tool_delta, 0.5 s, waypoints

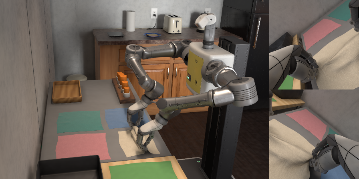R 23 812 1468, 0 100 0, -98 0 -22, 0, tips 18 49 132, 24 64 134, 6 54 136, -11 54 131. L 74 812 1278, -1 100 0, 98 1 21, 0, tips 19 -54 130, 24 -67 135, 6 -60 134, -11 -61 131. Base. Camera 853, 1 38 93, 100 -3 0

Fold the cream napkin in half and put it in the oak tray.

R500500497t501518491i499491497m500490494r500499500 L499500497t501486493i499514495m500506497r500501500 B500500500
